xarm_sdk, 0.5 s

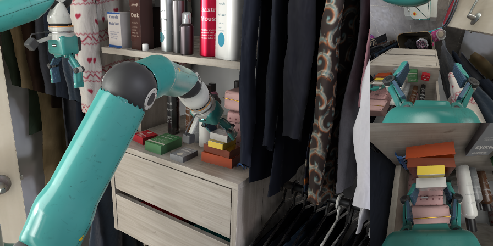R 666 -156 91, 69 0 -72, 0 100 0, 59. L 394 176 231, 0 0 -100, 0 100 0, 96. Camera -200 -736 453, 73 61 -31, 64 -77 -1
right.set_servo_cartesian([666.2, -155.9, 91.3, -179.9, 43.9, -179.9])
right.set_gripper_position(522)
left.set_servo_cartesian([393.7, 176.0, 230.8, -179.9, 0.0, 179.9])
left.set_gripper_position(850)

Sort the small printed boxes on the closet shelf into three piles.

right.set_servo_cartesian([664.3, -152.8, 103.9, -179.9, 44.0, -179.9])
right.set_gripper_position(478)
